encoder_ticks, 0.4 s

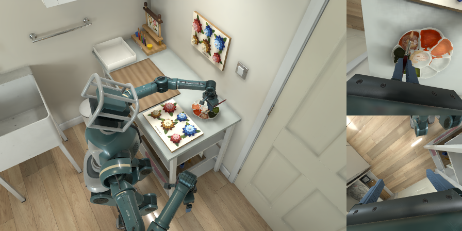R joints 107 81 -85 124 -75 106 -135, 331 -337 182, 0 1 -100, -1 100 1, 110. L joints 85 27 -76 50 77 -89 43, 645 255 80, 12 -1 -99, -35 93 -5, 9. Torso joints 308. Base. Camera 173 -734 1335, 14 61 -78, 98 -19 2
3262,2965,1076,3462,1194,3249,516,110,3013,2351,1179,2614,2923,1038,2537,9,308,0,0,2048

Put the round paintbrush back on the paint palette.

3261,2965,1076,3462,1193,3248,516,110,2975,2481,1198,2844,2888,1141,2501,0,308,0,0,2048
